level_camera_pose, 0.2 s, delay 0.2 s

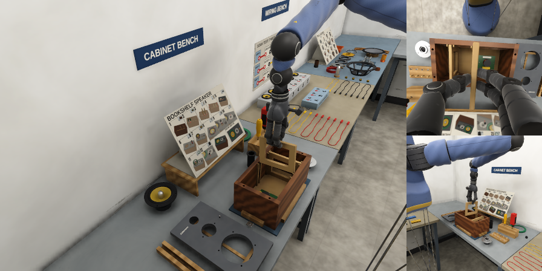R 256 593 820, 4 100 -6, -62 -3 -78, 6, tips 0 -16 176, 15 13 178, -15 13 178. Base. Camera 890, -3 56 83, 100 6 0
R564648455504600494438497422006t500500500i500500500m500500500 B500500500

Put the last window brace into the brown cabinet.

R563651456504600494438497422000t500523489i500481491m500482492
